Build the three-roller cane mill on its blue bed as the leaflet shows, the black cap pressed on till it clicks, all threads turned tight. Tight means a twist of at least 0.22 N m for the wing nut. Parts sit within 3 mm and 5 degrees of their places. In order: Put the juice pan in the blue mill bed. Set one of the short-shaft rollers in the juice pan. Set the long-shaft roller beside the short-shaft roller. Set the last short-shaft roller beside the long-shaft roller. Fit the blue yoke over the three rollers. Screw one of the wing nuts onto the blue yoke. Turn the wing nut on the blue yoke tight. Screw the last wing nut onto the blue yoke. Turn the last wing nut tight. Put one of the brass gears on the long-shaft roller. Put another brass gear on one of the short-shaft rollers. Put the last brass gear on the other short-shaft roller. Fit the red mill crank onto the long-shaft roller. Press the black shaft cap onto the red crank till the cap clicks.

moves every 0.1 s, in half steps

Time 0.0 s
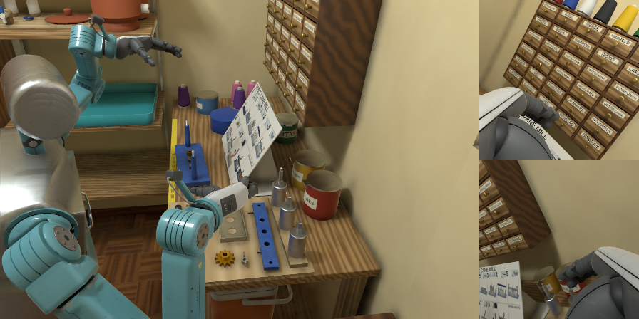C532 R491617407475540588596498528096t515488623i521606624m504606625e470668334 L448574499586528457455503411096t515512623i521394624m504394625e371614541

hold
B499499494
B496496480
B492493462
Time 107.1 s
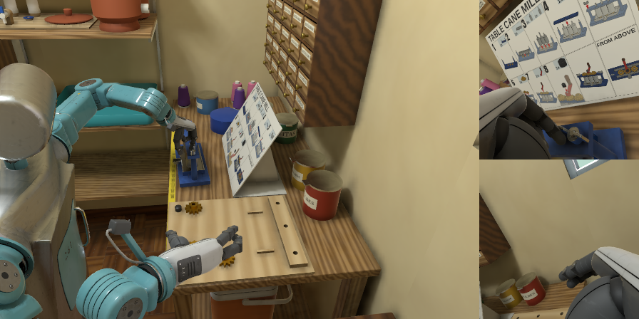C532 R484617370497540592600498504096t515488623i521606624m504606625e447668305 L457657513500600499433499426020t515479624i515431625m506457574e378618533

L534500482500496500500
L523500479t500494500i501506500
L511500490502498499500t500488500i501501500
L504502505t500496499i501505499
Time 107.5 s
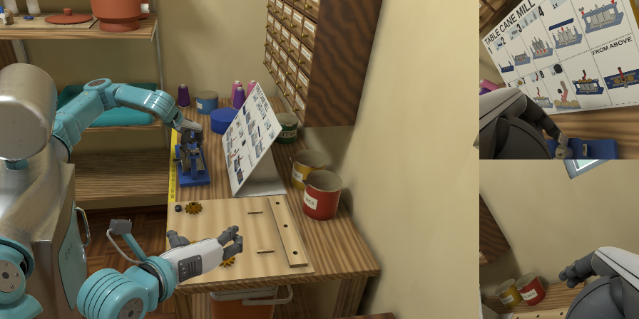C532 R484617370497540592600498504096t515488623i521606624m504606625e447668304 L462657511499600500435499424018t515476625i515429626m506457574e385617533

L501504515t500495498i501509498m500500498
L499504515t501492497i502514497m500500497
Lt501488496i502515496m500500497
L499500504m500500497
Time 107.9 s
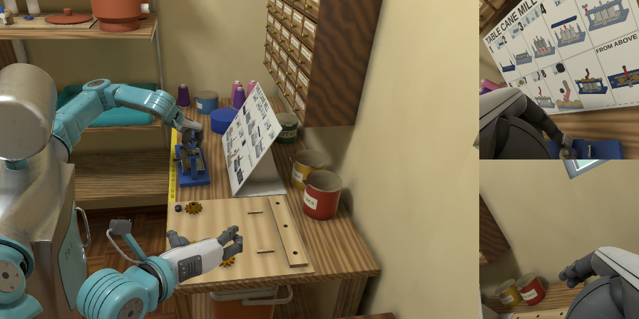C532 R484617370497540592600498504096t515488623i521606624m504606625e447668304 L462657513500600500435500424004t516467622i516439624m506457571e384618533

Lt500491498m500500497
Lt500491498m500500497
L500500500500506500500t500490498i501509498m500500497
L500500500500538500500t500489497m500500497
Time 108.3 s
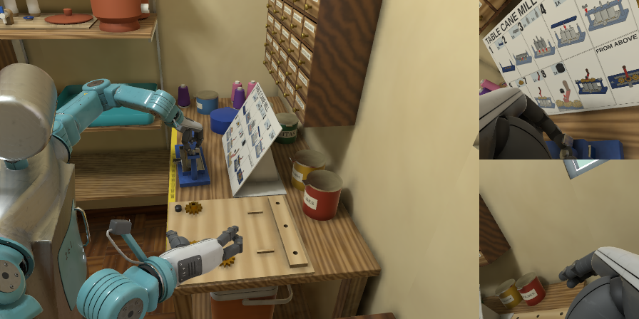C532 R484617370497540592600498504096t515488623i521606624m504606625e447668304 L462657513500600500434500425004t516467623i516440624m506457568e383618533

L501500502500574500500t500488497i501510498m500500497
L499500503500586500500i501511497m500500497
L501502502500582500500m500499498
L500502500498578501500m500499498
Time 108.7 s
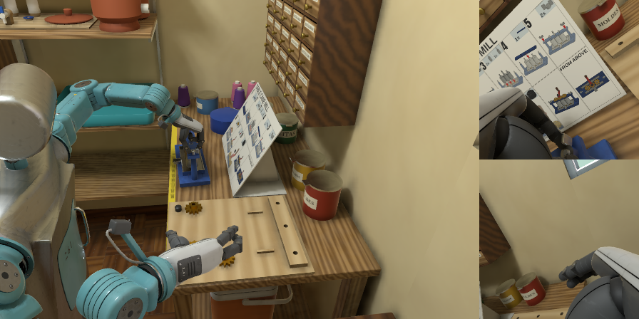C532 R484617370497540592600498504096t515488623i521606624m504606625e447668305 L462657513499600501405499469004t517467623i516439625m506457564e372619533

L500502500497574499500t498487496i502513496m500499499
L500502500499572498500
L500502500500570500500
L502502499500568500500
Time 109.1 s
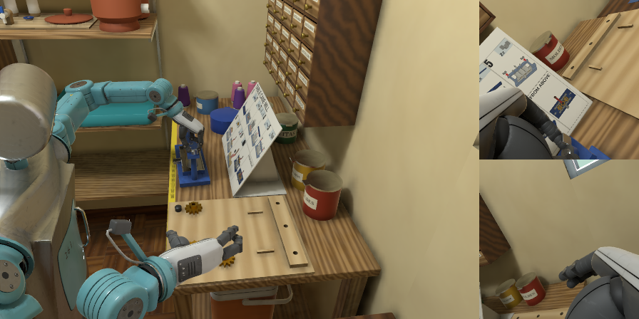C532 R484617370497540592600498504096t515488623i521606624m504606625e447668305 L462657513499600500401499514004t519466623i515439625m506456563e369619533

L501502497498568501500
L499502498500566500500t494487496i503514495m500499500e530492502
L501502496500562500500
L499502496500542500500
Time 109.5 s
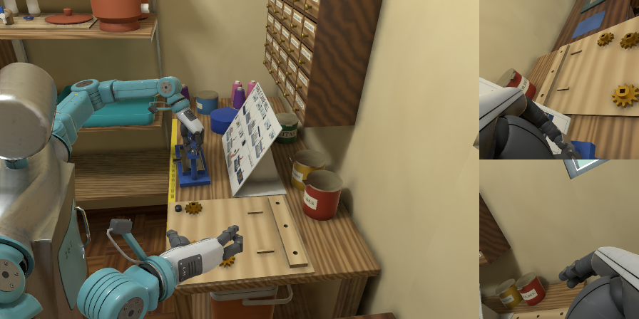C532 R484617370497540592600498504096t515488623i521606624m504606625e447668305 L462657514500600500420500561003t522465623i515439625m506455563e374618533

L499502496t490488496i503515495
Lt494488496i502514495
hold
hold
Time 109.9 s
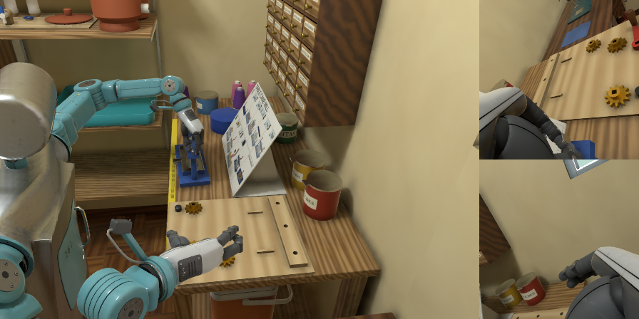C532 R484617370497540592600498504096t515488623i521606624m504606625e447668305 L462657514500600500425500566003t523465623i515439625m506455563e376618533

L498502494501468502500t496494498i501507498
L498502494501438502500t499500500i500499500
L499502496500450500500t501501500
Lt502501500i500498500
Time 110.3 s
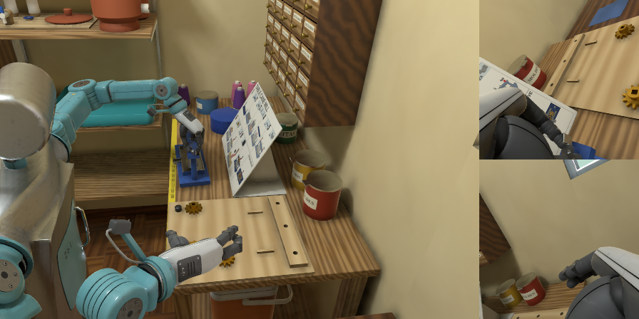C532 R484617370497540592600498504096t515488623i521606624m504606625e446668305 L462657513499600500409499542006t521467624i515438625m506455563e371619533

Lt502501500i500498500
Lt500502500i500497500
Lt500503500i500497500
hold
Lt497503500m500502503
Lt495503500i500499500m500500506
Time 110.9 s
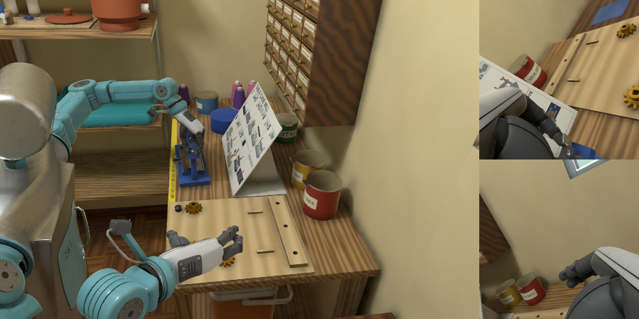C532 R484617370497540592600498504096t515488623i521606624m504606625e447668305 L462657513499600500409499541011t523471624i515434625m506455563e371619533

Lt494503500i500499500m500500506
Lm500500507
Lt497501500m500501505
Lm500501504
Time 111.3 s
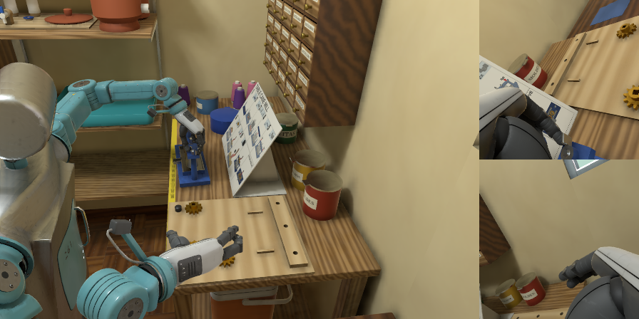C532 R484617370497540592600498504096t515488623i521606624m504606625e447668305 L462657513499600500409499541014t517474624i515433625m506456571e371619533

Lm500500502
L500488500t499506500i499494500
L500468500i500494500
L506460494500498500500
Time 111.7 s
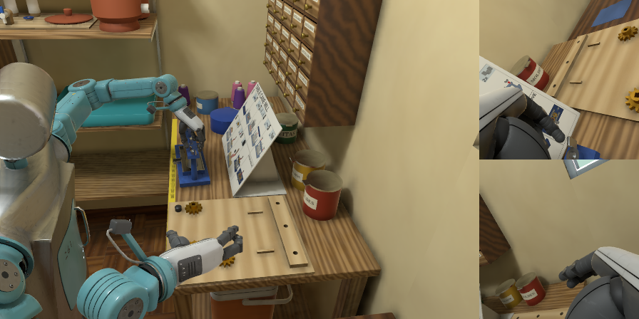C532 R484617370497540592600498504096t515488623i521606624m504606625e447668305 L462653513499600500409499541021t515478624i515428625m506456574e371618533

L519466483501498497500
L538476463504498492500
L556484440506498485500
L564488423507496478500
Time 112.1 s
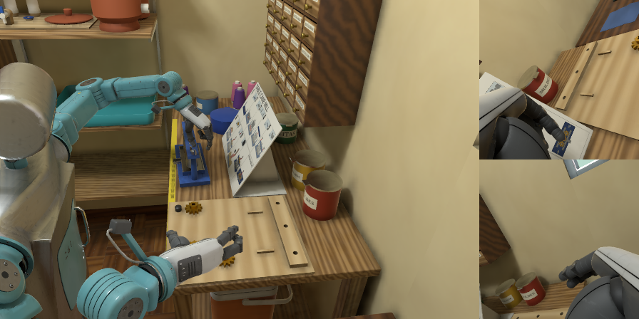C532 R484617370497540592600498504096t515488623i521606624m504606625e447668305 L471649504506600503408505539023t515479624i515427625m506456574e378617533

L565492412509496471500e547490494
L558496406505496466500
L551498402503496465500
L546504399496496472500
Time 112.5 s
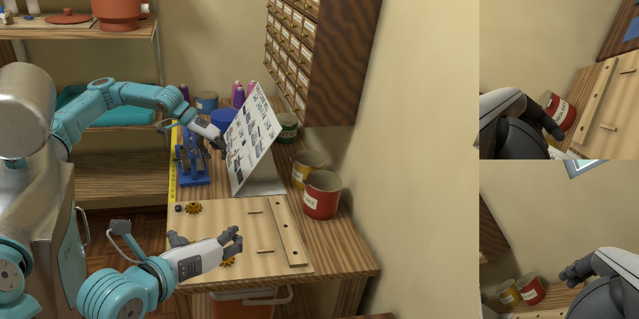C532 R484617370497540592600498504096t515488623i521606624m504606625e446668305 L484648485528596508410523537023t515479624i515427625m506456574e388616532

L542506396493496479500
L537510394490496489500
L531514394489496493500
L525518394489496500500e584504460
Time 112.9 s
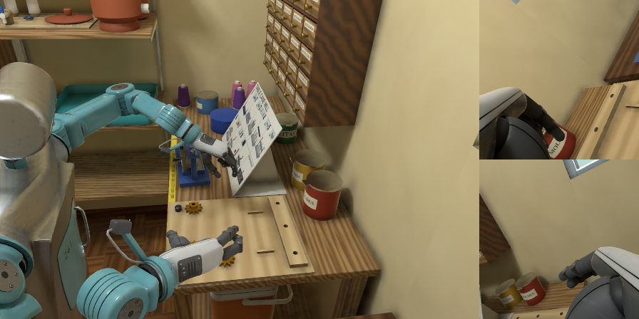C532 R484617370497540592600498504096t515488623i521606624m504606625e446668305 L492650463535594502411532532023t515479624i515427625m506456574e404618527

L518522394489496504500
L514526394489496512500
L507532394493496522500
L502540398498496530500
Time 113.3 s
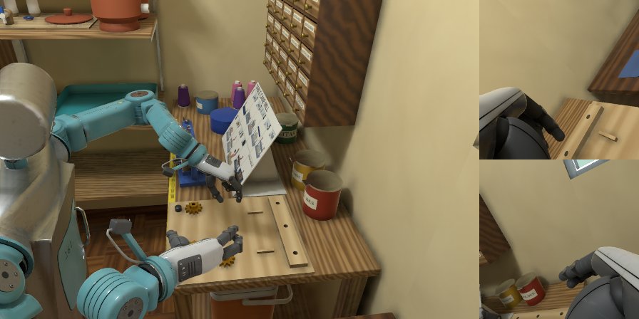C532 R484617370497540592600498504096t515488623i521606624m504606625e447668305 L495655444527596497408526528023t515479624i515427625m506456574e422620516

L497550401501496534500e579498417
L493562412503496533500e567504419
L491574427504496528500e552518429
L491578450505496520500e533530448
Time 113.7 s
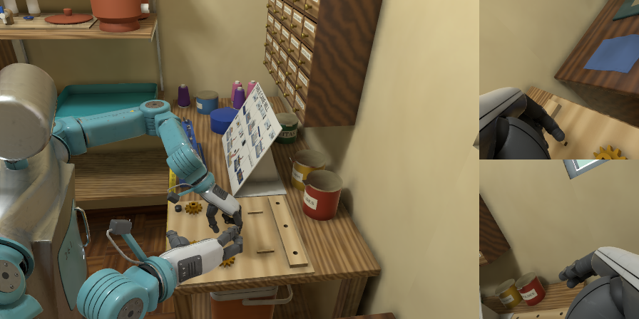C532 R484617370497540592600498504096t515488623i521606624m504606625e447668304 L493670424502600500403502525023t515479624i515427625m506456574e437621500

L493570475e515532471
L497550491501498502500
L499524498
hold
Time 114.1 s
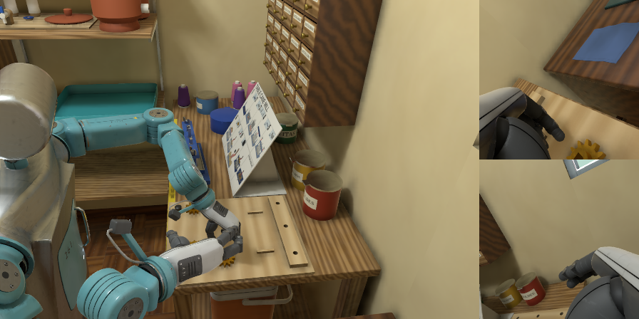C532 R484617370497540592600498504096t515488623i521606624m504606625e447668305 L492678422500600500403500524023t515479624i515427625m506456574e439626495

hold
hold
L503518501t501499500
L503536501t500494500i500505500m500500499
L502540499t500499500i500501500m500500501
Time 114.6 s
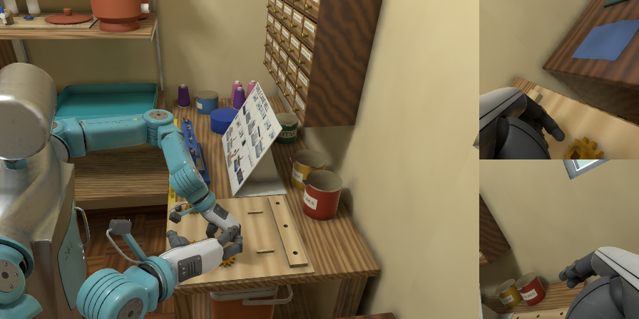C532 R484617370497540592600498504096t515488623i521606624m504606625e447668305 L492680422500600500403500524022t515479624i515427625m506456574e439628495

L500528500t500494499i500506499m500500499
L500514500t500502500i500499500m500500501
Lt500502501
hold
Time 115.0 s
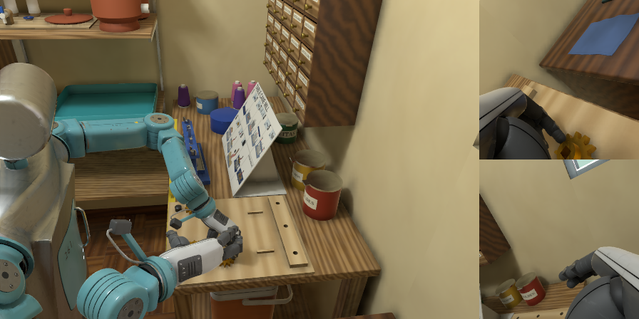C532 R484617370497540592600498504096t515488623i521606624m504606625e447668305 L492685422500600500403500524019t515477624i516429625m506456574e438631495

Lt500499500i499501500
L500500500t500492500i499507500
Lt500489500i500511500
Lt500496500i500502500
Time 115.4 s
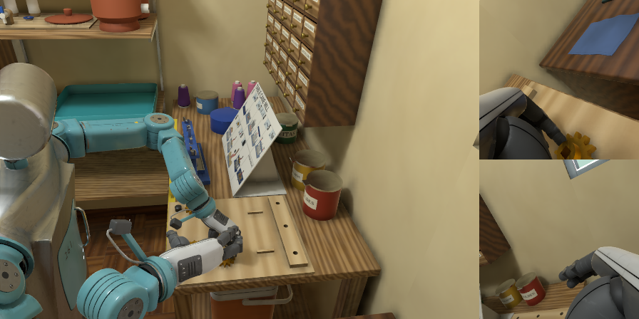C532 R484617370497540592600498504096t515488623i521606624m504606625e447668305 L492685422500600500403500524011t515472625i515434626m507456574e438631495

Lt501491498i502507498m500500497
Lt501486496i502513496
Lt501485496i502514496m500500497
Lt501485496i502515496m500500497
Lm500500497
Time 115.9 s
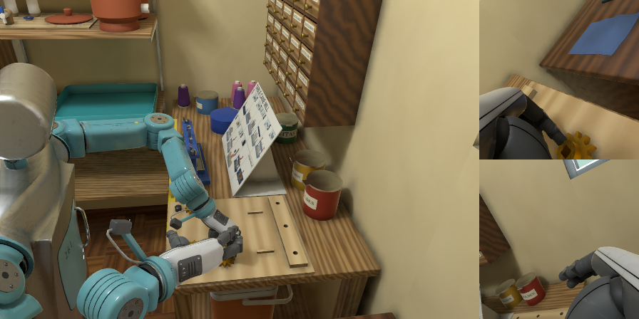C532 R484617370497540592600498504096t515488623i521606624m504606625e447668305 L492686422500600500403500524010t515470624i515435625m507456571e438631495

Lm500500497
Lt502485495m500500497
Lt502487496i502512496m500500497
L500490500t501494498i500506498m500500497
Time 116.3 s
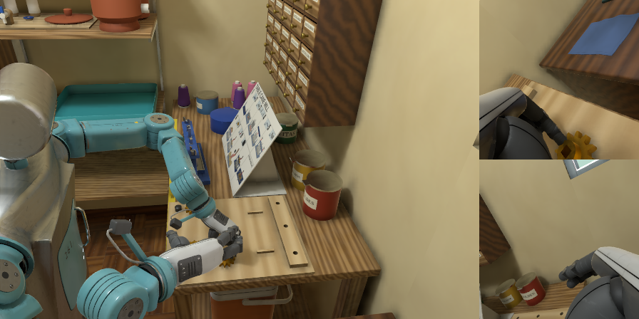C532 R484617370497540592600498504096t515488623i521606624m504606625e447668305 L492686422500600500403500524010t515470624i516435625m507456567e438631495

L500470500m500500497
L499450509t501492498i501507498
L493442523t501491498i501508498m500499498e490464525
L487440547498498501500t501490498i502509498e477462542
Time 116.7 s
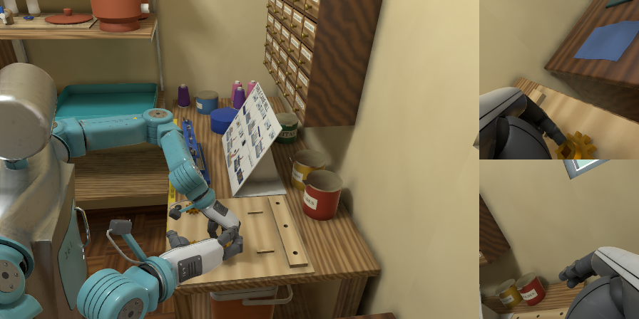C532 R484617370497540592600498504096t515488623i521606624m504606625e447668305 L492677425500600500403500524011t515471624i515434625m507456564e438626498

L479440573498496501500t501488497i502511497e460464561
L474442590500496500500t501487497i502513497e445468572
L470448597500496500500t501486496i502515496e436472573
L471452599500496500500t501485496e431476569
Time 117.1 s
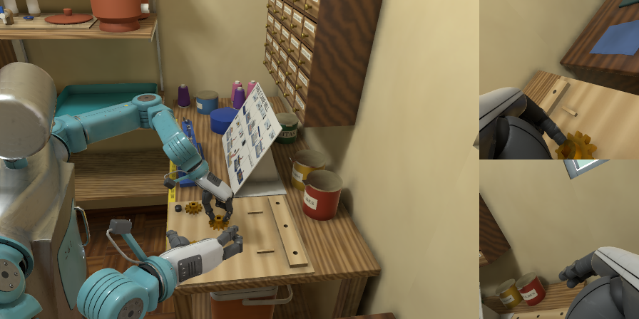C532 R484617370497540592600498504096t515488623i521606624m504606625e446668305 L487667439500600500402500521010t515470624i516435625m507455563e427619511

L470456603501494502500e425482564
L470456603501494502500e419484560
L468462604501494502500e415488555
L470464603500494500500e415490547
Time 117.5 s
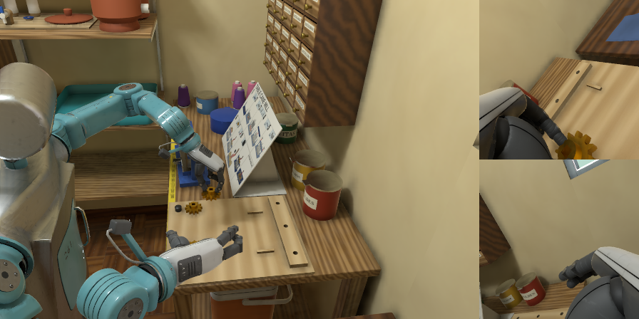C532 R484617370497540592600498504096t515488623i521606624m504606625e447668305 L480657463500600500401500517010t515470624i516435625m507455563e410616524

L471464605500494500500e413494541
L469464606500494500500e416496531
L469466606501494502500e418498526
L469470606501494502500e421500521
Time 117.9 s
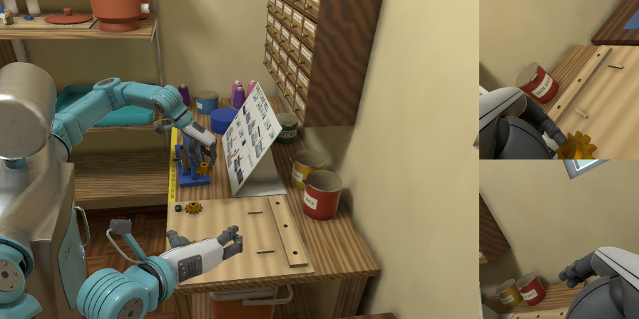C532 R484617370497540592600498504096t515488623i521606624m504606625e446668305 L473650484500600499401500513010t515470624i516435625m507455563e392616531

L469470606500494500500e425502516
L469470606500494500500e432500511
L469470606500494500500
L469472606501494502500
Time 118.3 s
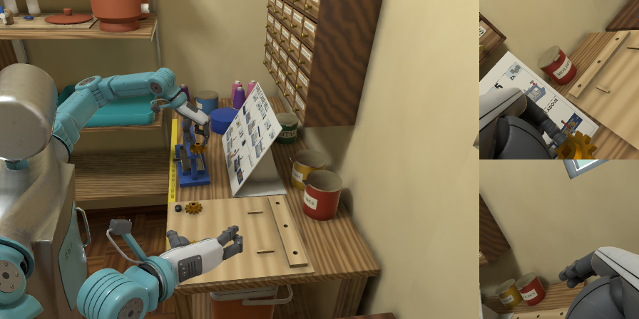C532 R484617370497540592600498504096t515488623i521606624m504606625e447668304 L467645504500600499400501509010t515470624i516435625m507455563e377616533

L470474608501494502500
L468476609
L468478609500496500500
L471484599500496500500
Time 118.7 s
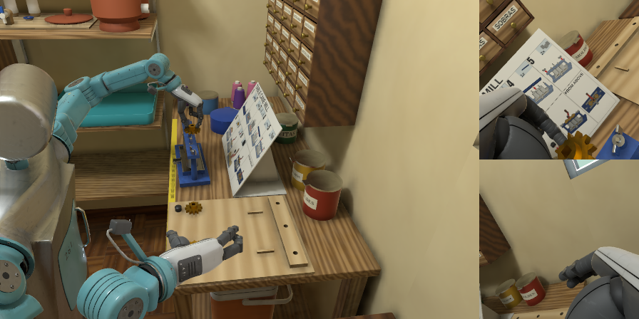C532 R484617370497540592600498504096t515488623i521606624m504606625e447668304 L459639529500600499400500506010t515470624i516435625m507455563e369617533

L475490587502496499500
L482502563
L489516536
L496518514
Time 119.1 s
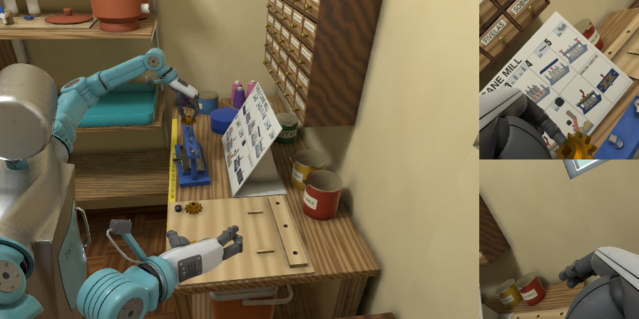C532 R484617370497540592600498504096t515488623i521606624m504606625e447668304 L455640542500600499400500504010t515470624i516435625m507455563e366618533

L499510503
L500502500
Lt503485495
hold
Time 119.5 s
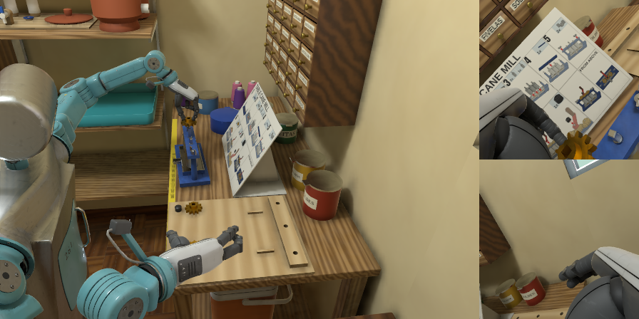C532 R484617370497540592600498504096t515488623i521606624m504606625e447668304 L455641543500600499400500504010t516470624i516435625m507455563e366618533

hold
L499500498
L500502500499502498500
L500504500t500486496
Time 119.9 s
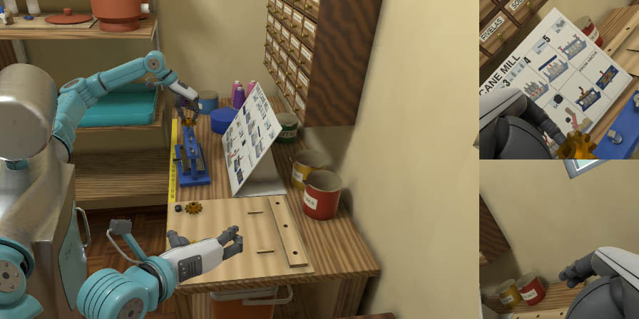C532 R484617370497540592600498504096t515488623i521606624m504606625e447668304 L455641543501600499400501504010t517470624i516435625m507455563e365618533

L500508500499502498500
L500514500
L498522501
L500528500
